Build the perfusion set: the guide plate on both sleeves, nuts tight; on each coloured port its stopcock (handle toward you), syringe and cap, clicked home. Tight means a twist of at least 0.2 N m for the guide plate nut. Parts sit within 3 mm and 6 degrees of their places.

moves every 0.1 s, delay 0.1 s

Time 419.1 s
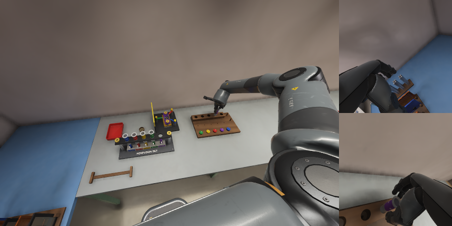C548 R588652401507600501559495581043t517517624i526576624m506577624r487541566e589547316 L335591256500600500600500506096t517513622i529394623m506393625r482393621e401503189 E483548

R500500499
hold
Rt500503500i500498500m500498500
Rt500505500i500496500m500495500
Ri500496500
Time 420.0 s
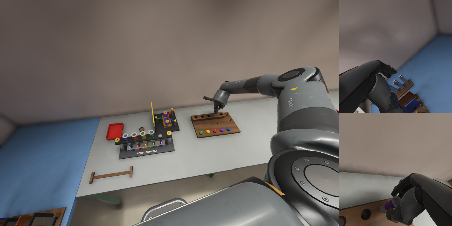C548 R588652401507600501558495581029t517523624i526570624m506569624r487541566e589547316 L335591256500600500600500506096t517513622i529394623m506393625r482393621e401503189 E483548

Rt500504500i500496500m500495500
Rt500504500i500496500m500495500
Rt500504500i500496500m500495500
Rt500505500i500496500m500495500
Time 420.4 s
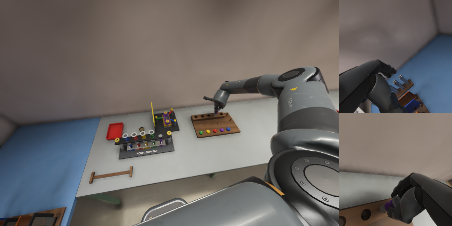C548 R588652401507600501559495581019t517528624i525565624m506563624r487541566e589547316 L335591256500600500600500506096t517513622i529394623m506393625r482393621e401503189 E483548

Rt499500500i500496500m500499500
Ri500496500m500501499
Rt500507498i500498499m500496498
Rt502521493i500494497m500490496r500500498
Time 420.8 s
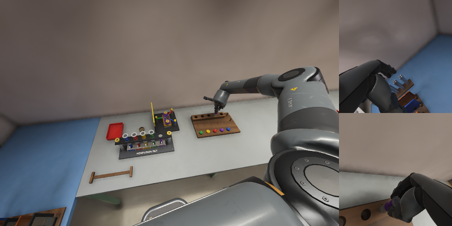C548 R588652401507600501559495581017t516528624i525561625m506562625r487541566e589547316 L335591256500600500600500506096t517513622i529394623m506393625r482393621e401503189 E483548

Rt504528490i499490496m500486495r500500497
R500498500
R500488500t503524491i499489496r500500497e500490500
R499475500r500500497e506483495
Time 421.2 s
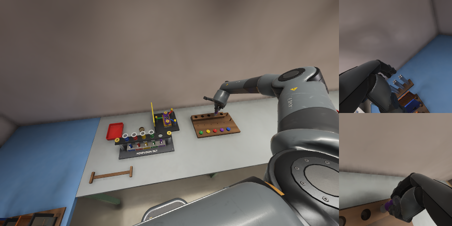C548 R588652401507600501558495581012t517532623i525561624m506561625r487541564e589545316 L334591256500600500600500506096t517513622i529394623m506393625r482393621e401503189 E483548

R497460499m500486493e512476489
R493451496r500500497
R483446490t503525491i499488496m500485493
R472448484t503528488i499486495m500484492r500501497
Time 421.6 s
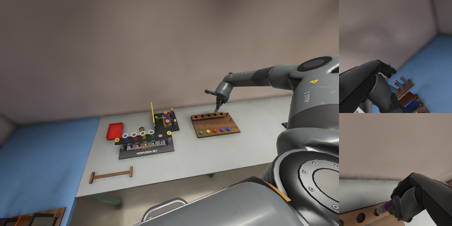C548 R585634399507600501558495581012t517532623i525561624m506561625r487541560e595534310 L334590256500600500600500506096t517513622i529394623m506393625r482393621e401503189 E483548

R461455479t504531486i499485494m500483491
R454464475499500500500t504533485i499484494m500482491r500501498
R448475471r500501499
R444485469r500501499e489487505
